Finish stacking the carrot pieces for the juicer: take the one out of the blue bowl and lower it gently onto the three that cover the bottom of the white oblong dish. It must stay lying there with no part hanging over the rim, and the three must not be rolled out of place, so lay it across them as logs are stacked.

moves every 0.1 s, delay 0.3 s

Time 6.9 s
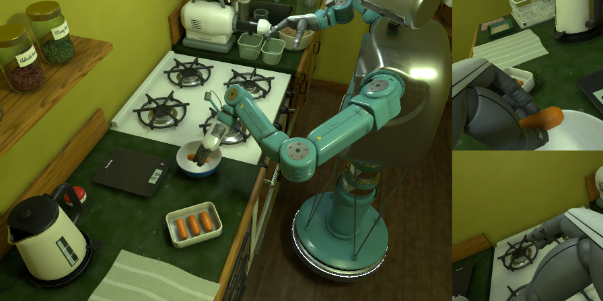C545 R546666541437546437432506573096t515488623i521606624m504606625e594639623 L477717455454589501518508598019t515472624i521438626m504438625e546682421

L503504458501482501500
L503506458501482501500
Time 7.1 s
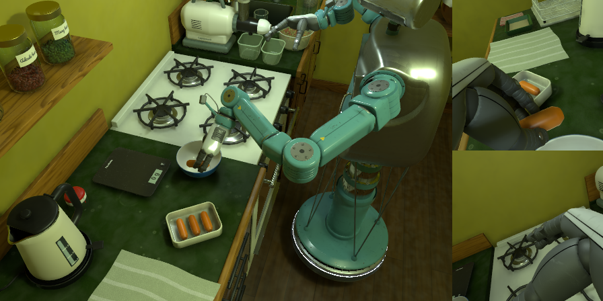C545 R546666541437546437432506573096t515488623i521606624m504606625e594639623 L478716449455589498508507599019t515472624i521438626m504438625e547682420

L503509459501484501500
L502511462501486501500e507497492
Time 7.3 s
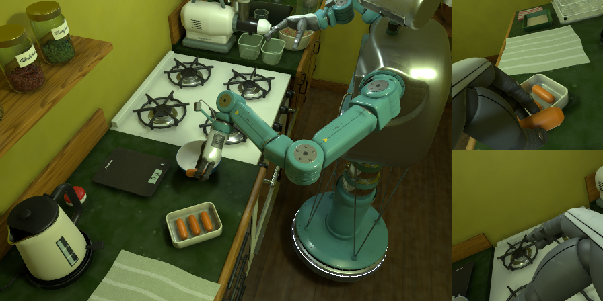C545 R546666541437546437432506573096t515488623i521606624m504606625e594639623 L478715440455589493495506600019t515472624i521438626m504437625e549682417

L502513467501490501500
L501513474501494501500
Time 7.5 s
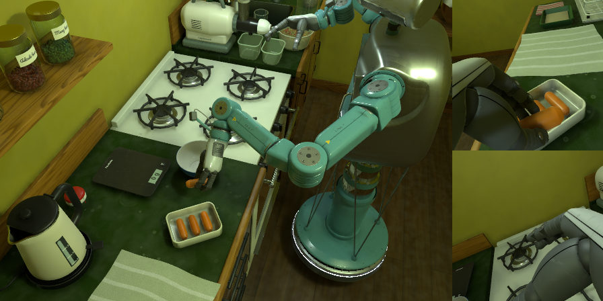C545 R546666541437546437432506573096t515488623i521606624m504606625e594639623 L478717430455589488482504598019t515472624i521438626m504437625e550682415

L501514482
L501511490
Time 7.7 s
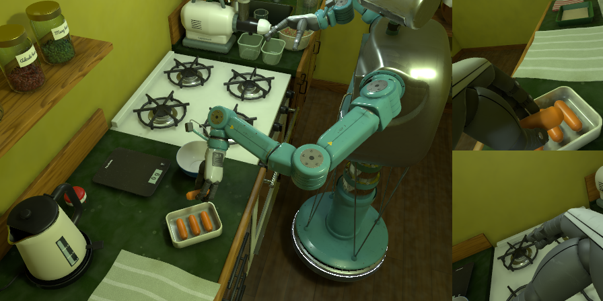C545 R546666541437546437432506573096t515488623i521606624m504606625e594639623 L479719422456589484472503596019t515472624i521438626m504437625e552681414

L501506495
L500502498
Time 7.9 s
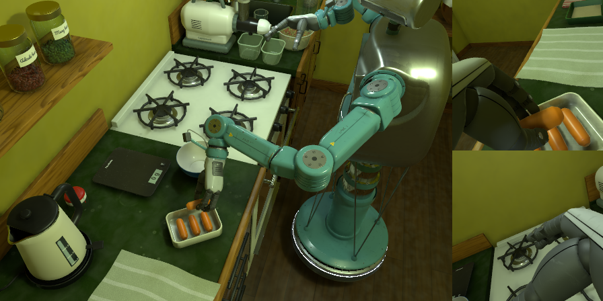C545 R546666541437546437432506573096t515488623i521606624m504606625e594639623 L479723415457588483467502594019t515472624i521438626m504437625e554681412

hold
hold
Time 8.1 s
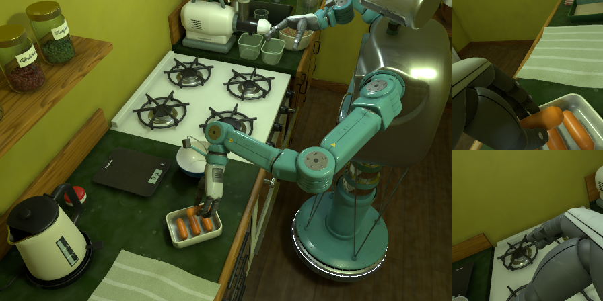C545 R546666541437546437432506573096t515488623i521606624m504606625e594639623 L479724414456588483467502594019t515472624i521438626m504437625e554682411

L500504500499499500500
L500509500
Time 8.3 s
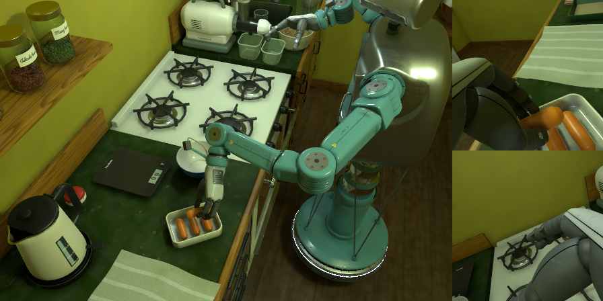C545 R546666541437546437432506573096t515488623i521606624m504606625e594639623 L479725413456588482467502594019t515472624i521438626m504437625e555682411

L500512500
L500512500
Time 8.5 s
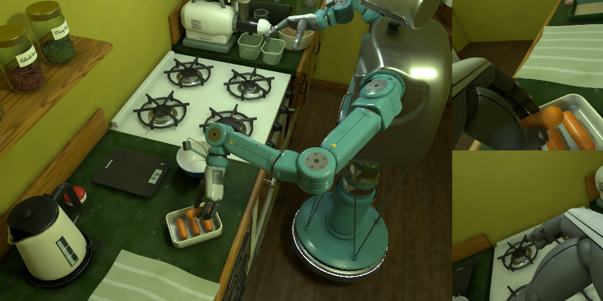C545 R546666541437546437432506573096t515488623i521606624m504606625e594639623 L479726413456588482466503594019t515472624i521438626m504437625e554682411

L500511501
L500510501
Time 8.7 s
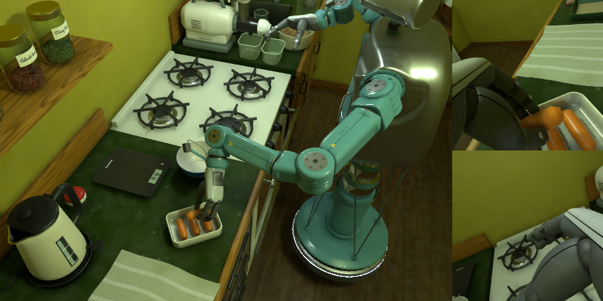C545 R546666541437546437432506573096t515488623i521606624m504606625e594639623 L479727413457588481466503594019t515472624i521438626m504437625e554682411

L500508500
L500507499t499492498i500505498m500504498
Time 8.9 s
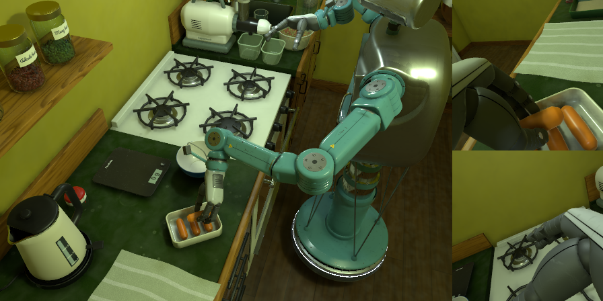C545 R546666541437546437432506573096t515488623i521606624m504606625e594639623 L479731413457588481466503594019t515472624i521438626m504437625e554684412

L500505500
L500504500
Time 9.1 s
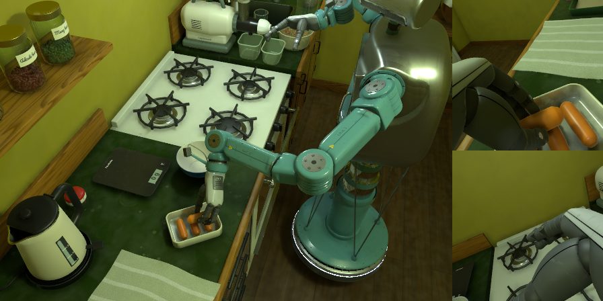C545 R546666541437546437432506573096t515488623i521606624m504606625e594639623 L479732413457588481466503594019t515472624i521438626m504437625e554684412

hold
hold
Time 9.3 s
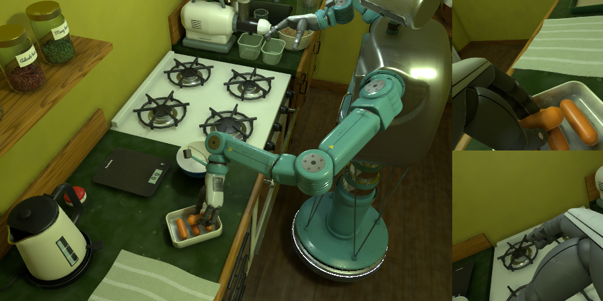C545 R546666541437546437432506573096t515488623i521606624m504606625e594639623 L479734413457588481466503594019t515472624i521439625m504438625e554685412

hold
Lt500496499i500502499m500502499
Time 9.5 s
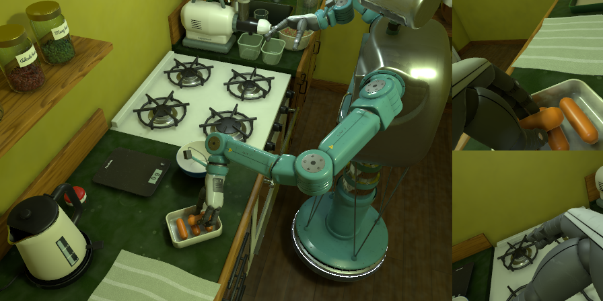C545 R546666541437546437432506573096t515488623i521606624m504606625e594639623 L479734413457588481466503594019t514472624i521439625m504438625e554685412

Lt500499500i500500501m500501500
Lt500501500i500499500m500499500
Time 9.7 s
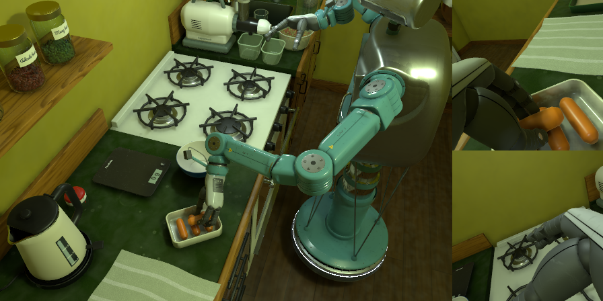C545 R546666541437546437432506573096t515488623i521606624m504606625e594639623 L479734413457588481466503594019t514472624i521439625m504438625e554685412

Lt500502500i500498500m500498500
Lt500502500i500498500m500497500
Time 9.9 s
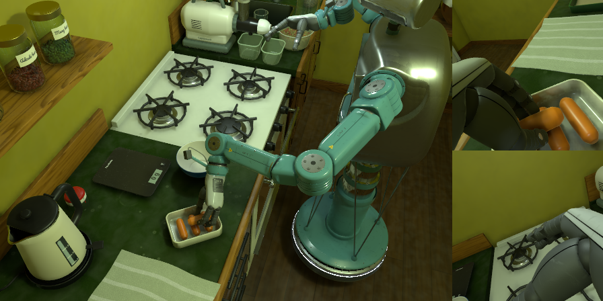C545 R546666541437546437432506573096t515488623i521606624m504606625e594639623 L479734413457588481466503594019t514473624i521439625m504438625e554685412

Lt500503500i500497500m500497500
Lt500505500i500492500m500492500
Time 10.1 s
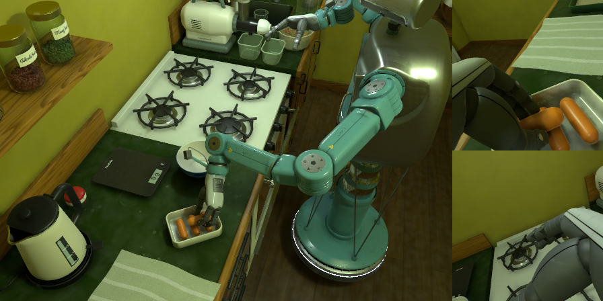C545 R546666541437546437432506573096t515488623i521606624m504606625e594639623 L479734413457588481466503594022t514474624i521437625m504436625e554685412

Li500492500
Lt501502500
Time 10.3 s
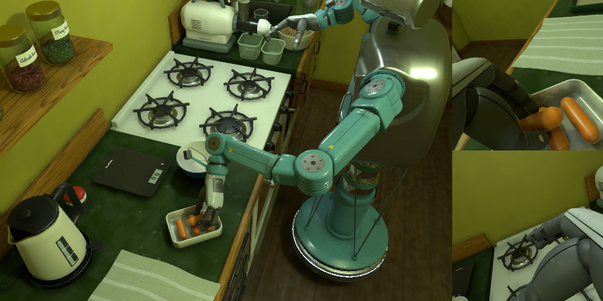C545 R546666541437546437432506573096t515488623i521606624m504606625e594639623 L479734413457588481466503594025t514475624i521436625m504435625e554685412

hold
hold
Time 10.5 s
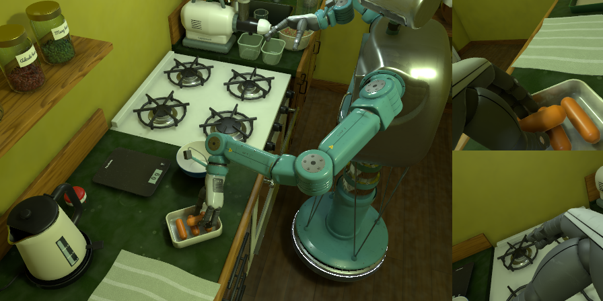C545 R546666541437546437432506573096t515488623i521606624m504606625e594639623 L479734413457588481466503594031t514477624i521432625m504431625e554685412

hold
L500497500
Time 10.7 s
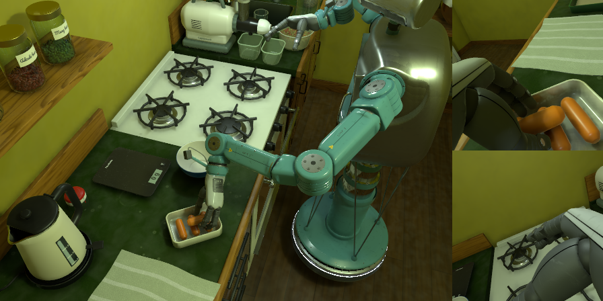C545 R546666541437546437432506573096t515488623i521606624m504606625e594639623 L479734413457588481466503594036t515479624i521428625m504428625e554685412

L500492500
L501485501
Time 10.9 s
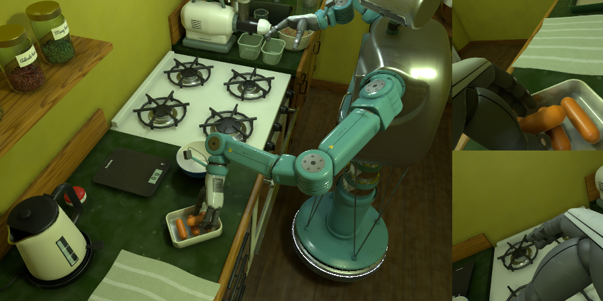C545 R546666541437546437432506573096t515488623i521606624m504606625e594639623 L479734413457588481466503594036t515479624i521428625m504428625e554685412

L502479501
L504474502t500505500i500494500m501495500
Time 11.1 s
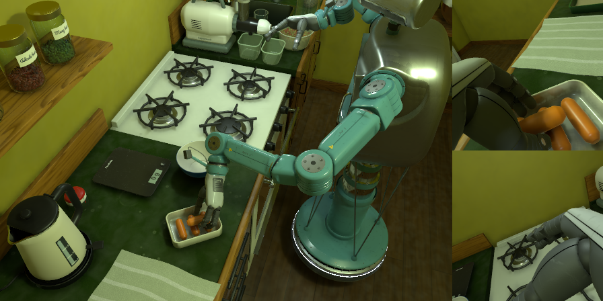C545 R546666541437546437432506573096t515488623i521606624m504606625e594639623 L479733413457588481466503594036t515479624i521428625m504428625e554685412

L507469503t500511500i500489500m501489500
L511469504t500516500i500484500m500484500
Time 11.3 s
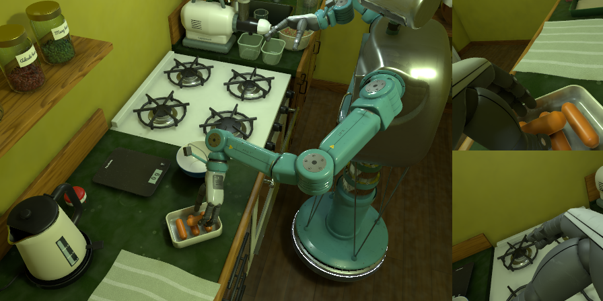C545 R546666541437546437432506573096t515488623i521606624m504606625e594639623 L480728413457588481466503594036t515479624i521428625m504428625e554683411

L514471506t500517500i500484500m500483500e504486493
L516474507m500489500e503477493
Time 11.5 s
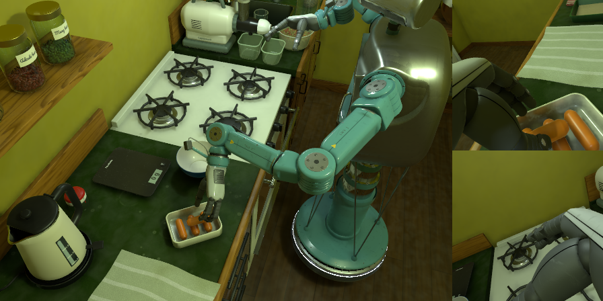C545 R546666541437546437432506573096t515488623i521606624m504606625e594639623 L481722414456588481466503594045t515483624i521423626m504423625e555681410

L517479508e505469492
L518485507e506471493
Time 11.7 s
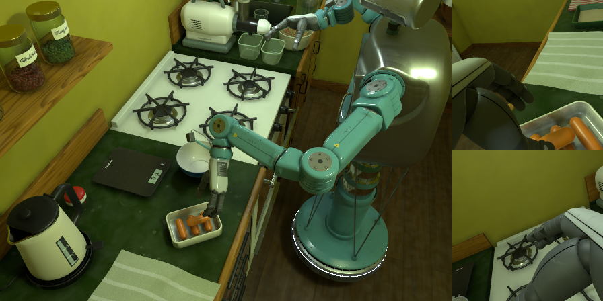C545 R546666541437546437432506573096t515488623i521606624m504606625e594639623 L484716415456588481466503594066t515493625i521412626m504412625e556679409

L517490506e505478495
L513494505e506485495
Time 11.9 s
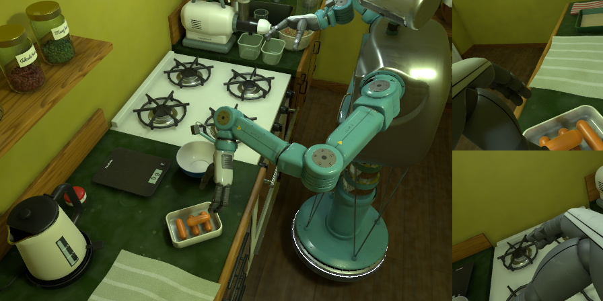C545 R546666541437546437432506573096t515488623i521606624m504606625e594639623 L487711417456588481466503594076t515499624i521407626m504407625e557672407

L507497502e504492497
hold
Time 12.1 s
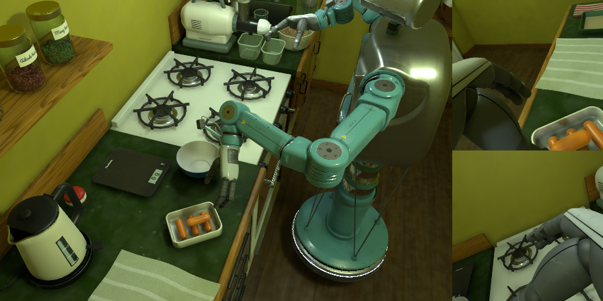C545 R546666541437545437432506573096t515488623i521606624m504606625e594639623 L491709418456588481466503594077t515500624i521407626m504407625e558667406

hold
hold
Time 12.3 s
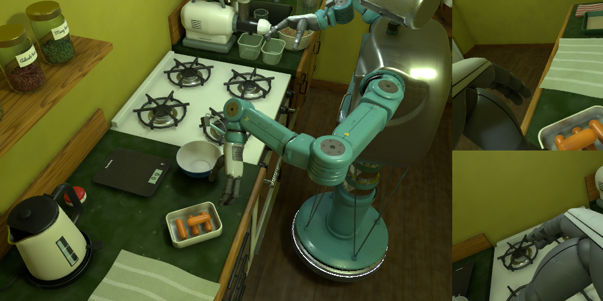C545 R546666541437545437432506573096t515488623i521606624m504606625e594639623 L493708419456588481466503594078t515500624i521407626m504407625e559665405

hold
hold
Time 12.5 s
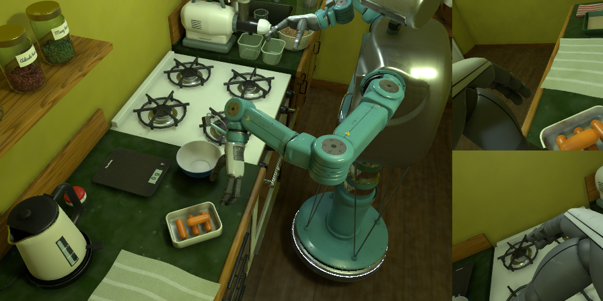C545 R546666541437546437432506573096t515488623i521606624m504606625e594639623 L493708418456588481466503594078t515500624i521407626m504407625e559665405

hold
hold
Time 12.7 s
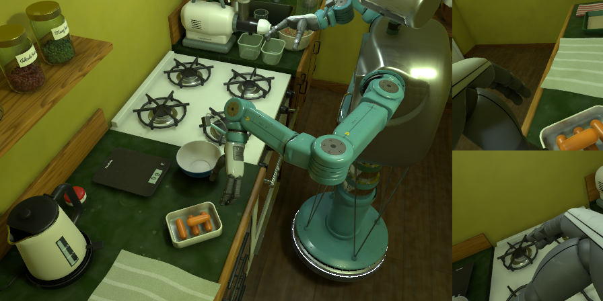C545 R546666541437546437432506573096t515488623i521606624m504606625e594639623 L493708419457588481466503594078t515500624i521407626m504407625e559665405

hold
hold
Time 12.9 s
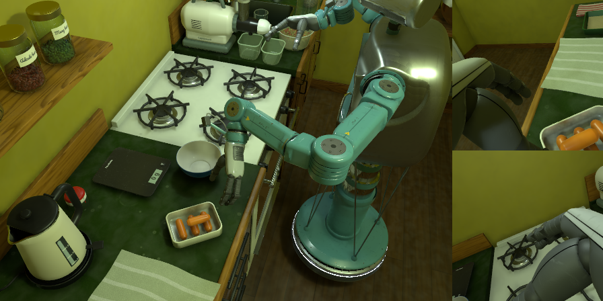C545 R546666541437546437432506573096t515488623i521606624m504606625e594639623 L493708419457588481466503594078t515500624i521407626m504407625e559665405

hold
hold
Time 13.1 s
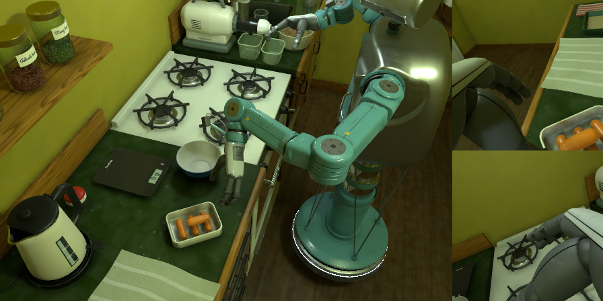C545 R546666541437546437432506573096t515488623i521606624m504606625e594639623 L493708419457588481466503594078t515500624i521407626m504407625e559665405

hold
hold
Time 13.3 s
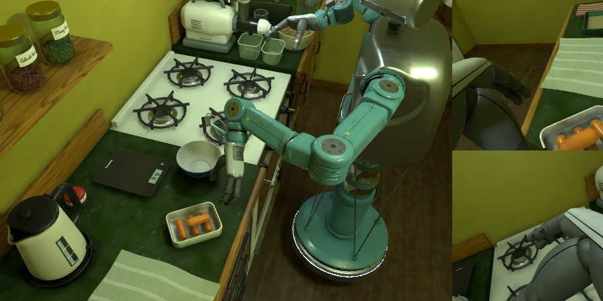C545 R546666541437546437432506573096t515488623i521606624m504606625e594639623 L493708419457588481466503594078t515500624i521407626m504407625e559665405

done
